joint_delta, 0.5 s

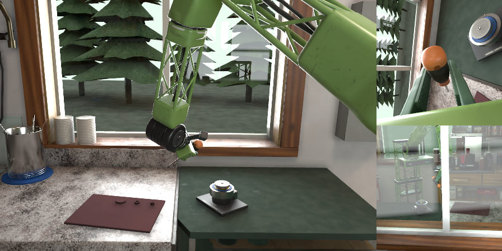R joints -2 53 108 -108 54 35, 944 -147 232, 47 -75 -47, -68 3 -73, 33. Torso joints 884. Base. Camera 69 490 581, 79 -56 -24, -57 -82 1

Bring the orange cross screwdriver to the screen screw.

R561458564315462268467 B500500500
